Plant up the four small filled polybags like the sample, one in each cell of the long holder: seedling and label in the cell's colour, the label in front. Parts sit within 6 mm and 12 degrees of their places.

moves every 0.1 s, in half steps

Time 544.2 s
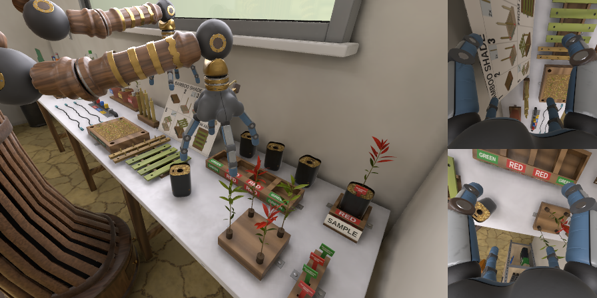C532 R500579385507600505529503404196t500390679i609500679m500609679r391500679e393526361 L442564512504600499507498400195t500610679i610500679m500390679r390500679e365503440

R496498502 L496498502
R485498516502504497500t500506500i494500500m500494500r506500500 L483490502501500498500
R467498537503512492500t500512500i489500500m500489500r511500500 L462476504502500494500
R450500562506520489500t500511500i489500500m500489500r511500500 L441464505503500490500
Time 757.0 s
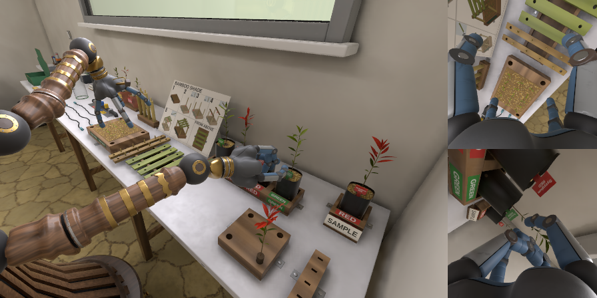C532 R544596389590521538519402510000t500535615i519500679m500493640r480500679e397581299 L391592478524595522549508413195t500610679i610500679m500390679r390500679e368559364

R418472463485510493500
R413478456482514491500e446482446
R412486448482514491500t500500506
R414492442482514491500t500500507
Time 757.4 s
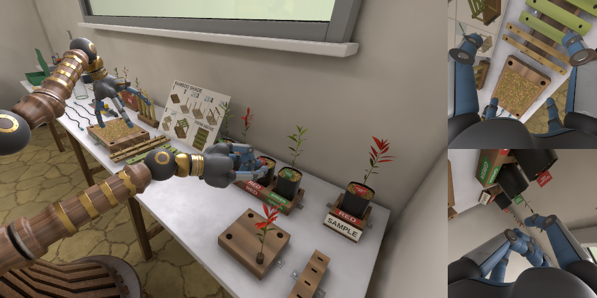C532 R526592379594521527515403520000t500534615i519500679m500492639r480500679e385577286 L391592478524595522549508413195t500610679i610500679m500390679r390500679e368559364

R420502434483512492500
R426510431488510493500
R434520425492506497500e442458441
R441524420e444452435
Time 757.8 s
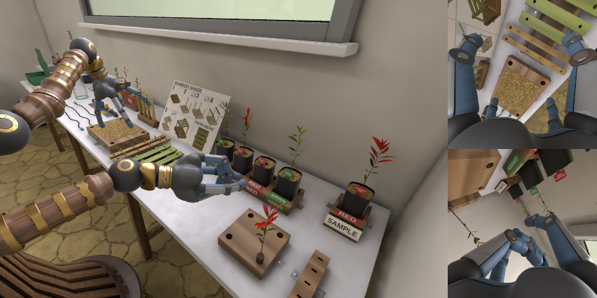C532 R510594363596519519513405529000t500535615i519500679m500493639r480500679e372569274 L391592478524595522549508413195t500610679i610500679m500390679r390500679e368559364

R450532414502496501500t500499505e444446435
R458536410506492502500e446442439
R467540407511488506500e457440437
R478540410514486505500t500500506e477442435
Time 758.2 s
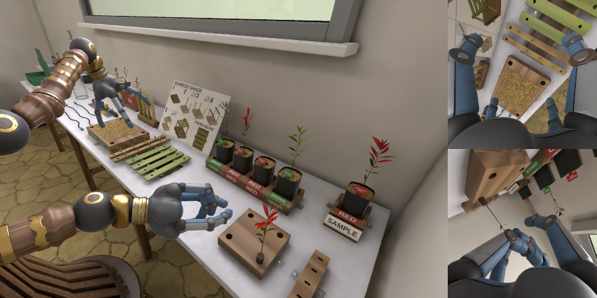C532 R501602344595521525514404525000t500534615i519500679m499492639r480500679e360556260 L391592478524595522549508413195t500610679i610500679m500390679r390500679e368559364

R492538421514484505500t500500507e499452439
R502536434515486507500e533452430
R508532440515488507500e563450420
R524532445514488505500e579458429
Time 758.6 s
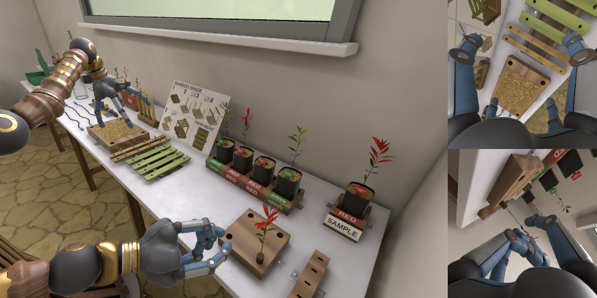C532 R501610329590522537517403516000t500535615i519500679m499492639r480500679e367545244 L391592478524595522549508413195t500610679i610500679m500390679r390500679e368559364

R544534453514488505500e588472444
R547522475512490504500t500499505e573490470
R538508499e545504494
R520500507502500501500e518508503
